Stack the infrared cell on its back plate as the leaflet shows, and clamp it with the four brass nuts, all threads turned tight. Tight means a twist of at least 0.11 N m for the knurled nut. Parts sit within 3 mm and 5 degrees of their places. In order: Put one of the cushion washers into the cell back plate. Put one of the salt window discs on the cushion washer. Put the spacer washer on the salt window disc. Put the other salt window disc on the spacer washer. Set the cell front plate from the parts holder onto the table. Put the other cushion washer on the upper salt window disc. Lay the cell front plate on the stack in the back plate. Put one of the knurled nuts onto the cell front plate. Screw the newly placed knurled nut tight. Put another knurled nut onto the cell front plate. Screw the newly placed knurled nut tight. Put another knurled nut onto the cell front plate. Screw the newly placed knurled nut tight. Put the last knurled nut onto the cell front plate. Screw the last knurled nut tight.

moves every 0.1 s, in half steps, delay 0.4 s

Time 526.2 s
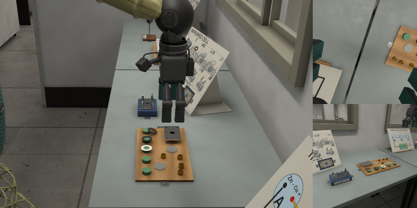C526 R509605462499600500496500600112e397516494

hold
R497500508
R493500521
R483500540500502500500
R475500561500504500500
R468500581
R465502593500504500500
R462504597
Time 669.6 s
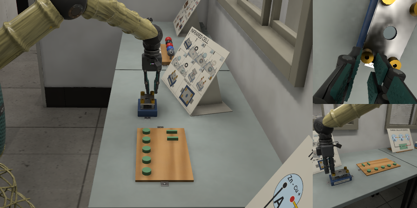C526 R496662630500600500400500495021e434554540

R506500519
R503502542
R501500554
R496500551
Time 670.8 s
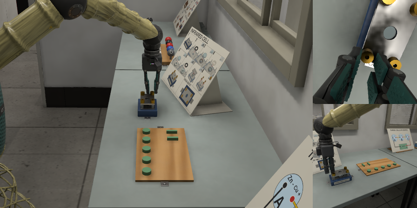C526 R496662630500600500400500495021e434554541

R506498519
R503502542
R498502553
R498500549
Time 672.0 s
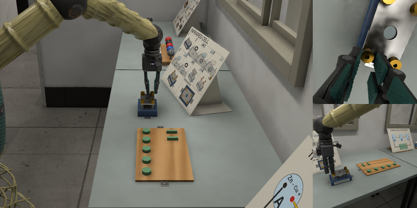C526 R497662630500600500400500495021e434554541

R506500519
R503502544
R499500555
R496500549
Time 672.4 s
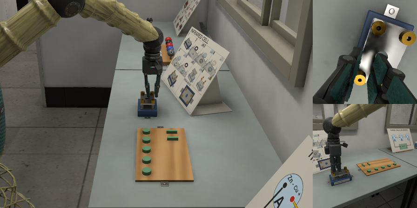C526 R497662621500600500400500495020e434551533

R494500533
R493500505
R492500481
R497500458
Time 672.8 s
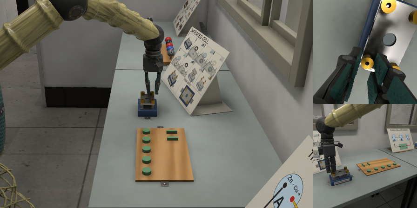C526 R497662630500600500400500495020e435555539

R497498446
R500498448
R504498463
R505498491
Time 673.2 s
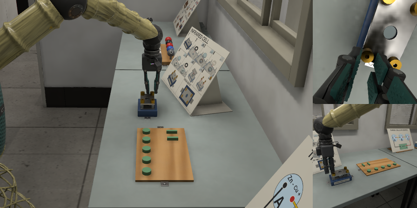C526 R497662630501600500400501495021e434554540

R506500519
R503502544
R499502555e505520538
R498500549
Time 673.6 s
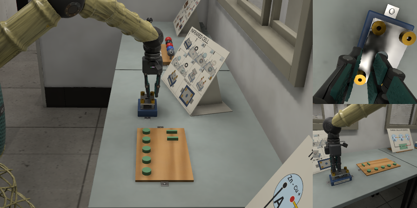C526 R497662621501600500400501495020e434551533

R494500533
R491500505
R492500485
R496498482
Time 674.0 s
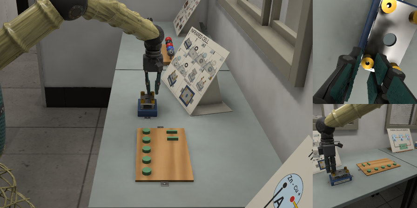C526 R497662630500600500400500495020e435555539

hold
hold
hold
R497500474
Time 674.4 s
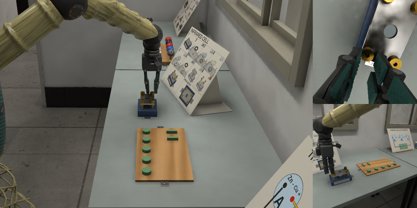C526 R496662630500600500400500495021e434555541

R498500450
R502498447
R503498461
R499498494
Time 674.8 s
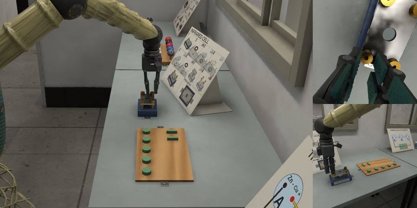C526 R496662630501600500400501495021e434554540

R499500526
R498502534
R499504522
hold
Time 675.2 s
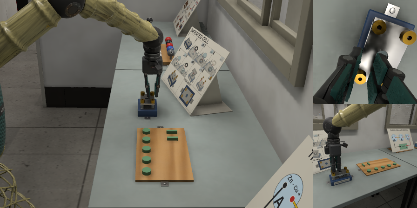C526 R497662621501600501400501495020e434551533

hold
R500498502500500500480
hold
hold
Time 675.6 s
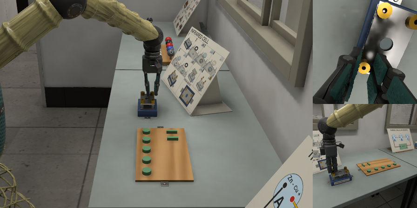C526 R497663626500600500400500495020e434553537

hold
hold
hold
R498500500500540500500
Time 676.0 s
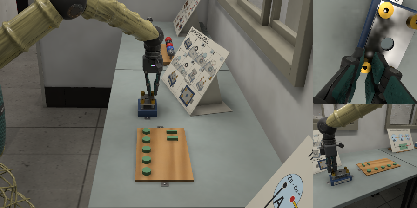C526 R497663626500600500400500495014e434553538

R498500500500578500500e475480529
R496500500500594500500
R498500502500594500500
R498500502500594500500
R498500502500594500500e467484542
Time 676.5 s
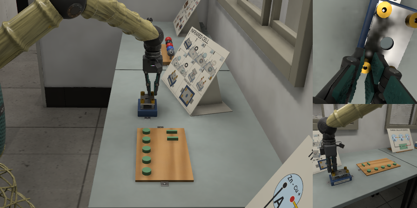C526 R497663626500600500400500506013e433552539

R498500502500588500500e486494516
R498500502500574502500e505504491
R498500500502556502500
R498500500502540500500e496498502
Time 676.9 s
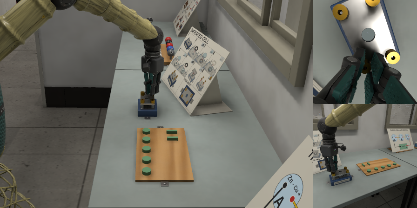C526 R497663626500600500426500567012e426548548

R498500502500524500500
hold
hold
R498500502502506500510
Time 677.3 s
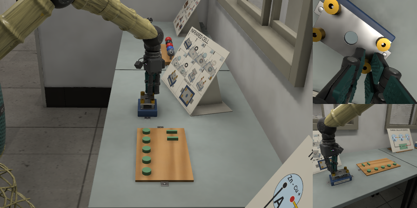C526 R497663626500600500468500595012e425548549

R498500502502506500505
hold
hold
hold
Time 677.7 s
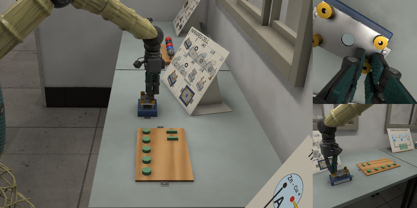C526 R497663626500600499476501597012e425548549

hold
hold
R498486500
R498470500
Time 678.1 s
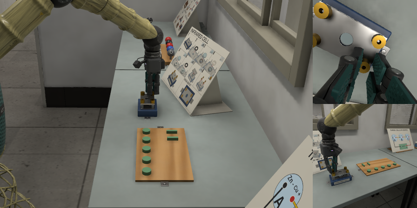C526 R497663627500600500478500598018e425547550

R496444499
R492424497500500500513
R481412492
R469410490
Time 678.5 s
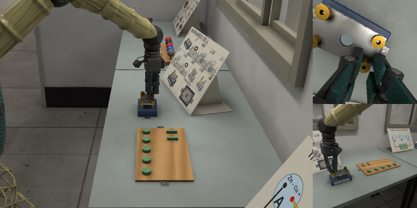C526 R497662627500600500479500598018e424547549

R458422485
R452442484
R452464484
R458478485e475472477
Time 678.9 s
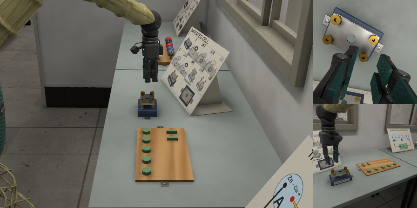C526 R494645625500600500479500598031e419540546

R468488488
R479496493
hold
hold
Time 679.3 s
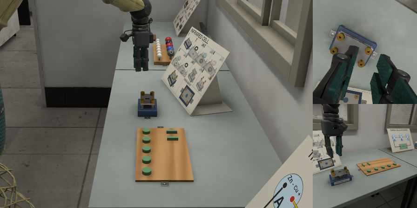C526 R485634622501600500479500598031e409530541

R500500500
hold
hold
hold
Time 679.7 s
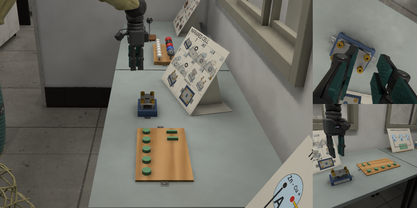C526 R480633621501600500479500598031e406527539

hold
hold
hold
hold
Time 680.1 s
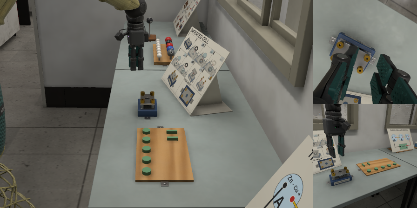C526 R480633621500600500479500598031e407527539

hold
hold
hold
hold
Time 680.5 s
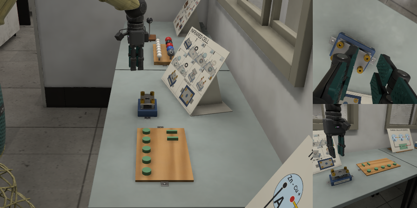C526 R480633621500600500479500598031e407527539

done
